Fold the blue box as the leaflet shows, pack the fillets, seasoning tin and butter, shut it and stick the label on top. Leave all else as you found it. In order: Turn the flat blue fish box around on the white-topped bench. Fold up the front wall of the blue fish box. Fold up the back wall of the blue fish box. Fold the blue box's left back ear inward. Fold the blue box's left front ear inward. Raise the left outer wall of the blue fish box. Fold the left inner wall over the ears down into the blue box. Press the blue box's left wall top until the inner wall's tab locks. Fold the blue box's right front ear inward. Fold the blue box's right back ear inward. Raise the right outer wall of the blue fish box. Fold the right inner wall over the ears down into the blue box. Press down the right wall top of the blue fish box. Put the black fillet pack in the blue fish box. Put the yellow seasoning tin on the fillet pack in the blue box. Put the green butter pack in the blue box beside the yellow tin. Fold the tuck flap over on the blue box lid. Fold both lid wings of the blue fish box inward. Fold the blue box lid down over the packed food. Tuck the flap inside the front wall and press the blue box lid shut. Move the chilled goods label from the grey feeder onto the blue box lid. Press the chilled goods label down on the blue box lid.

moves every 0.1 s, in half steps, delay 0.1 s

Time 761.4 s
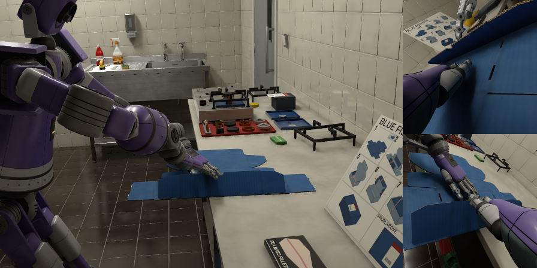C516 R482630547492600505569502572031t555604575i526646594m503655600r482645597e438549467 L493648594519597488435522573030t556396574i527357597m504346601r482355597e412592664

R503488436491486475500m501498502 Lm501514513
R510496438490486473500i503499501
R513506443490486471500i502498503
R512510446489488469500i502497504
R510514450489492469500 L493520504m501514513
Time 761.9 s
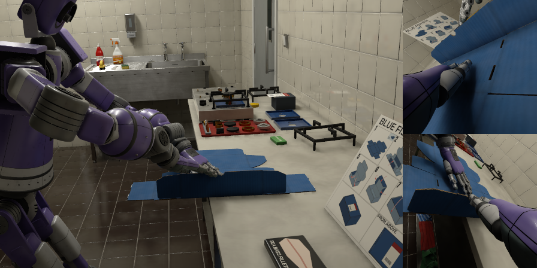C516 R485627532516599499560492580031t555604575i528648591m504653602r482645597e428547458 L493648594519597488435522573030t556396574i527357597m504346601r482355597e412592664

R501508468493500476500i502497504
R487490502505514489500i501497504
R475476531514524500500i501497503
R474470544518530505500i499499501 Li501504504m501514514
R477476549515530504500i498499501e511516509
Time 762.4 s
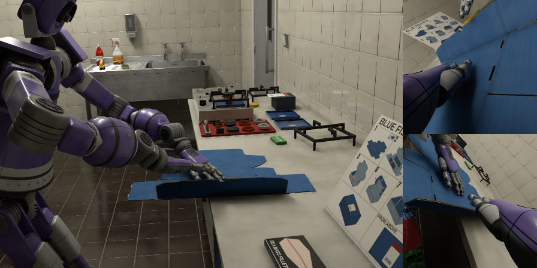C516 R482625530528596499566482573029t555604575i529644596m504653602r482645597e418552454 L493648594519597488435522573030t556396574i527357597m504346601r482355597e412592664

R485482558512532504500e532526522
R492490568508534502500e549540537 L493520504509500511500
R498500573504536499500e561554556
R505500576502536496500e569558572 Lm502515514
R509504578501536497500
